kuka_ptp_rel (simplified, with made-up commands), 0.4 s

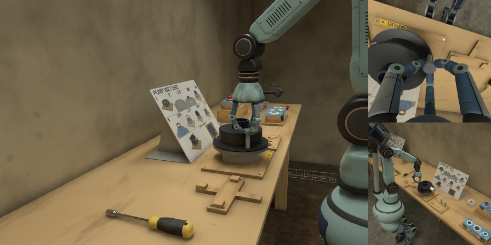R joints 12 -13 132 3 50 -88, 270 -56 144, 0 0 -100, 27 96 0, 22, tips 0 -20 146, 17 9 146, -16 10 146. Torso joints 226. Base. Camera 86 792 372, 42 -88 -23, -91 -42 -4

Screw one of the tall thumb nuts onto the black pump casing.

PTP_REL {A1 -0.26, A2 0.03, A3 -0.01, A4 -0.44, A5 -0.04, A6 49.01}
GRIP(6.8)
SET_thumb({thumb_x 0.0, thumb_y 1.3, thumb_z -0.6})
SET_index({index_x -2.4, index_y -0.5, index_z -0.9})
SET_middle({middle_x 1.5, middle_y -2.0, middle_z -0.8})
